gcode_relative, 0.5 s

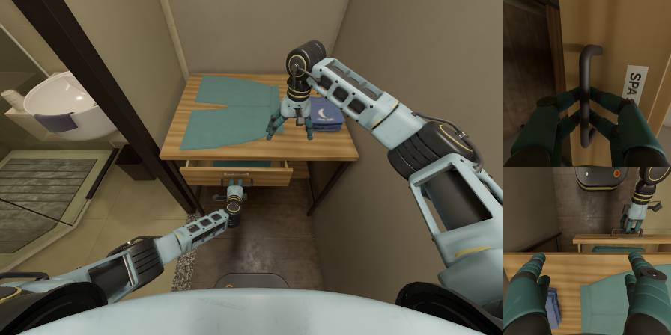R 556 -122 363, 0 0 -100, 0 100 0, 112, tips 19 -66 131, 19 66 131, -19 66 131, -19 -66 131. L 543 67 48, 86 -1 -50, 50 0 86, 0, tips 19 3 126, 19 -6 130, -19 -6 129, -19 1 128. Base. Head 0 55. Camera 128 -1 780, 57 0 -82, 0 -100 0

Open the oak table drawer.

T2 G91 G1 X-40.1 Y0.3 Z-0.5
T2 M100 (index) 0.0 1.2 -0.5
T2 M100 (ring) 0.0 -0.5 1.0
